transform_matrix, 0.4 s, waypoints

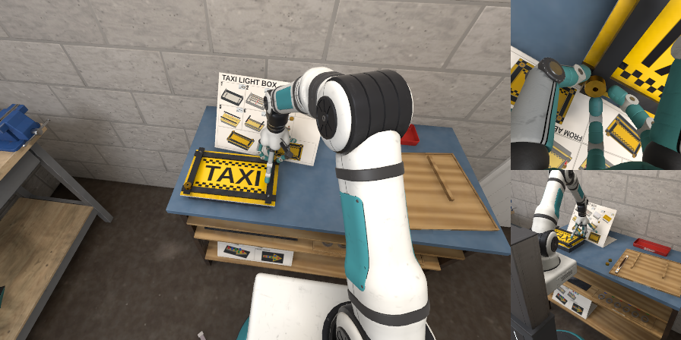R 610 215 88, 0 0 -100, 38 92 0, 31, tips 0 -23 147, 112 -36 130, 14 19 146, -14 19 147, -107 -35 134. Base. Head 8 53. Camera 16 199 796, 59 8 -80, 14 -99 0
matrix: -0.923 0.385 -0.001 0.610 0.385 0.923 0.002 0.215 0.002 0.001 -1.000 0.088; gripper: 0.031; thumb: 0.000 -0.023 0.147; index: 0.112 -0.036 0.130; middle: 0.014 0.019 0.146; ring: -0.014 0.019 0.147; little: -0.107 -0.035 0.134
base: 0.000 0.000 0.000
head: 0.140 0.926

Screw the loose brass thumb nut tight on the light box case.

matrix: -0.937 0.349 -0.002 0.609 0.349 0.937 0.001 0.214 0.002 0.000 -1.000 0.088; middle: 0.014 0.019 0.147; little: -0.111 -0.036 0.131
head: 0.138 0.926
